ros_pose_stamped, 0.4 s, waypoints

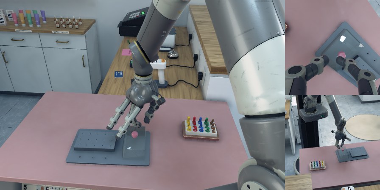R 584 82 138, 0 0 -100, -39 92 0, 15, tips 0 -20 176, 30 125 156, 0 18 179, -30 124 157. Base. Camera -74 253 697, 81 -21 -55, -24 -97 1
pose: {position: {x: 0.5842, y: 0.0819, z: 0.1383}, orientation: {x: -0.200, y: 0.980, z: -0.001, w: 0.000}}
gripper: {position: 0.0149}
thumb: {thumb_x: 0.0000, thumb_y: -0.0198, thumb_z: 0.1758}
index: {index_x: 0.0303, index_y: 0.1251, index_z: 0.1565}
middle: {middle_x: 0.0000, middle_y: 0.0184, middle_z: 0.1786}
ring: {ring_x: -0.0303, ring_y: 0.1242, ring_z: 0.1572}
base: {forward: 0.0000, left: 0.0000, turn_left: 0.000}

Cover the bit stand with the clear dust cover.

pose: {position: {x: 0.5833, y: 0.1141, z: 0.1261}, orientation: {x: -0.201, y: 0.980, z: 0.000, w: 0.001}}
gripper: {position: 0.0150}
thumb: {thumb_x: 0.0000, thumb_y: -0.0200, thumb_z: 0.1758}
index: {index_x: 0.0303, index_y: 0.1252, index_z: 0.1562}
middle: {middle_x: 0.0000, middle_y: 0.0185, middle_z: 0.1785}
ring: {ring_x: -0.0303, ring_y: 0.1233, ring_z: 0.1573}
